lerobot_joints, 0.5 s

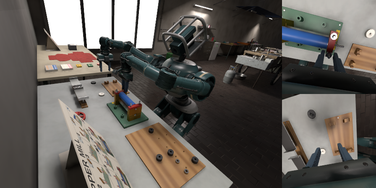R joints 132 66 -115 97 -73 102 -60, 427 -380 160, 0 -1 -100, -100 1 0, 55. L joints 105 -4 -87 79 104 -95 84, 397 -107 115, 0 0 -100, 0 -100 0, 28. Torso joints 268. Base. Camera 790 593 522, -53 -70 -48, -82 56 11
{"right_j1.pos": 131.8, "right_j2.pos": 66.1, "right_j3.pos": -115.3, "right_j4.pos": 97.2, "right_j5.pos": -72.7, "right_j6.pos": 101.6, "right_j7.pos": -60.3, "right_grip.pos": 50, "left_j1.pos": 104.8, "left_j2.pos": -3.8, "left_j3.pos": -86.9, "left_j4.pos": 79.4, "left_j5.pos": 104.1, "left_j6.pos": -94.7, "left_j7.pos": 84.0, "left_grip.pos": 25, "t1.pos": 267.6, "forward.pos": 0.0, "left.pos": 0.0, "turn_left.pos": 0.0}

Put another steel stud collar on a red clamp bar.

{"right_j1.pos": 131.8, "right_j2.pos": 66.1, "right_j3.pos": -115.3, "right_j4.pos": 97.2, "right_j5.pos": -72.7, "right_j6.pos": 101.6, "right_j7.pos": -60.3, "right_grip.pos": 50, "left_j1.pos": 107.0, "left_j2.pos": 1.5, "left_j3.pos": -83.9, "left_j4.pos": 83.1, "left_j5.pos": 106.2, "left_j6.pos": -98.3, "left_j7.pos": 84.0, "left_grip.pos": 25, "t1.pos": 267.6, "forward.pos": 0.1, "left.pos": 0.0, "turn_left.pos": 0.0}
